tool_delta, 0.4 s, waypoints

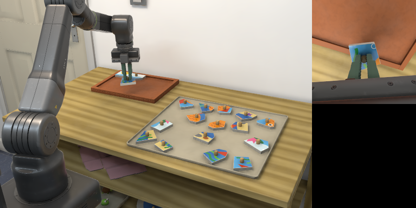R -151 598 1508, 0 100 -1, 100 0 -9, 11. Base. Camera 683, -2 44 90, 100 5 0

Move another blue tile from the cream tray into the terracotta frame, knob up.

R625429504500501539496 B500500500
